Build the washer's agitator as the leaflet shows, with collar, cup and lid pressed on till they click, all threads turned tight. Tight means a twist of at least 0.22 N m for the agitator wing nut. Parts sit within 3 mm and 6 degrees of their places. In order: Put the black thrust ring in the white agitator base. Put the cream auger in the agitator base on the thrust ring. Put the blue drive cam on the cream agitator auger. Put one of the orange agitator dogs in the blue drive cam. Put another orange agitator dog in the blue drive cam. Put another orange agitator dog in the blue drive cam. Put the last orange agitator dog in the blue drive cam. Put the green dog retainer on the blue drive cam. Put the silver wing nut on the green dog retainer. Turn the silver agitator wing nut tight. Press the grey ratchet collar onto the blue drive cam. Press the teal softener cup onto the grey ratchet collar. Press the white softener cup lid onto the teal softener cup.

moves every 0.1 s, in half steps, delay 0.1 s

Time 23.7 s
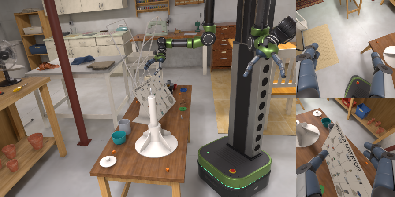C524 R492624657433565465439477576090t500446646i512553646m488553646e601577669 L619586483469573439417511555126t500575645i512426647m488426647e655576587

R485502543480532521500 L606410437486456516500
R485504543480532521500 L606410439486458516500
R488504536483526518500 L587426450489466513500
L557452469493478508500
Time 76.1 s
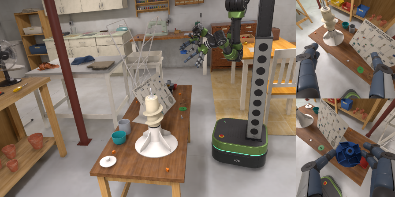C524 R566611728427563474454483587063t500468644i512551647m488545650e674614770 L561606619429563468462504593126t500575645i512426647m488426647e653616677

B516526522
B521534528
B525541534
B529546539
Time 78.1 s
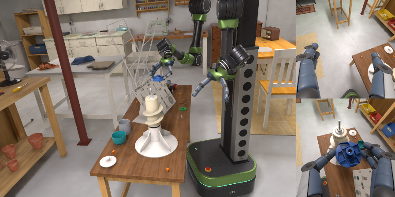C524 R505611575452564440415483550063t500468644i512551647m488545650e575614670 L559607481457563436419504558126t500575645i512426647m488426647e606616581

hold
hold
hold
hold
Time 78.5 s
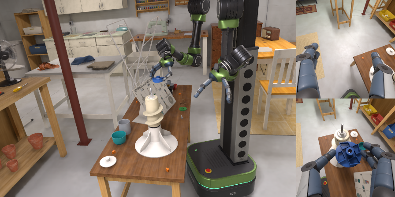C524 R505611573453564439414483549063t500468644i512551647m488545650e572614666 L560607478458563435418504557126t500575645i512426647m488426647e606616577

hold
hold
hold
hold
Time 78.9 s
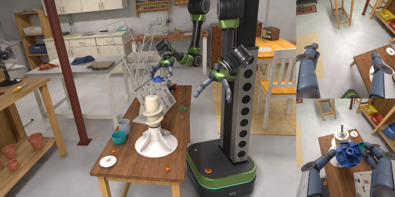C524 R505611572453564439414483549063t500468644i512551647m488545650e572614666 L560607478458563435418504557126t500575645i512426647m488426647e606616577

hold
R502482465502496501500
R496468425506492500500
R478468397
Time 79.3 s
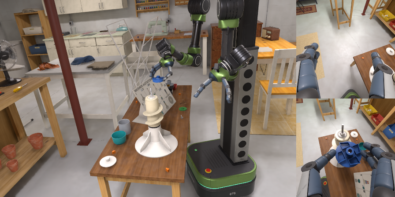C524 R505610570453564439414483548063t500468644i512551647m488545650e572614665 L560607478458563435418504557126t500575645i512426647m488426647e606616577

R457480390
R441494395
R437500406
R451510432
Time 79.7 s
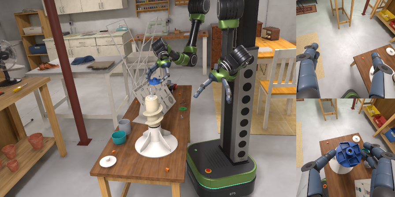C524 R498608553455566439413482545063t500468644i512551647m488545650e561609652 L560607478458563435418504557126t500575645i512426647m488426647e606616577

R469520462
R487524483
R497528497
R500532500
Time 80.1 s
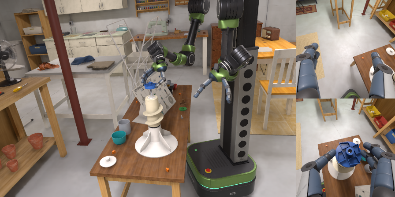C524 R493611546455566439413482545063t500468644i512551647m488545650e556605646 L560607478458563435418504557126t500575645i512426647m488426647e605616577

R501540503
R501546503
R503550503
R503544503
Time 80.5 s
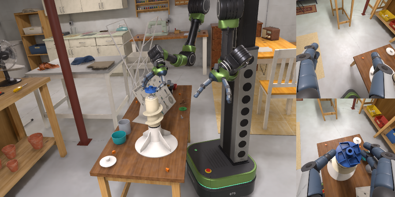C524 R493617546455566439413482545063t500468644i512551647m488545650e558606647 L560607478458563435418504557126t500575645i512426647m488426647e605616577

R503536503
R501526503
R501520503
hold
